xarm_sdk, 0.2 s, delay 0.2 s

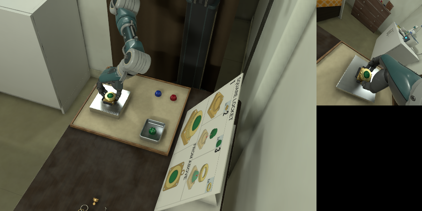R 541 -126 58, 0 -1 -100, 9 -100 1, 39, tips 17 19 124, 24 74 126, 6 72 125, -10 43 56, -22 42 51. Base. Camera 1157 338 901, -59 -25 -77, -44 90 4
arm.set_servo_cartesian([541.0, -126.4, 58.3, 179.4, 0.2, 5.0])
arm.set_gripper_position(346)
arm.move_thumb(17.2, 19.1, 124.4)
arm.move_index(24.1, 74.2, 125.9)
arm.move_middle(6.2, 72.2, 125.3)
arm.move_ring(-10.0, 43.0, 55.7)
arm.move_little(-21.8, 41.5, 51.0)
base.move(0.0, 0.0, 0.0)

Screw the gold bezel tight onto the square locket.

arm.set_servo_cartesian([541.3, -127.7, 59.5, 179.5, 0.4, 34.6])
arm.set_gripper_position(445)
arm.move_thumb(15.0, 14.3, 124.4)
arm.move_index(24.1, 80.2, 125.9)
arm.move_middle(6.2, 79.3, 125.3)
arm.move_ring(-10.0, 40.7, 62.0)
arm.move_little(-20.9, 39.3, 56.2)
base.move(-0.1, 0.0, 0.0)
